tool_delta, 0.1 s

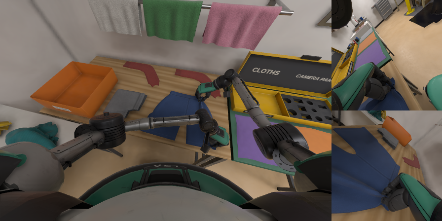R 220 557 442, 0 100 0, -97 0 25, 1, tips 15 34 125, 22 49 125, 2 50 125, -13 47 121, -27 49 109. L 241 558 159, 0 100 1, -97 0 25, 0, tips 11 -38 124, 21 -49 125, 1 -51 125, -12 -47 122, -28 -49 110. Base. Head 0 54. Camera 574, 0 84 54, 100 0 0

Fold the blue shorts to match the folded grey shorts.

R500503503500500500499t506543477i496476488m504488493r500500501l500500500 L500504504500500500500t509461478i498522488m503512494r500500500l500500500 B500500500
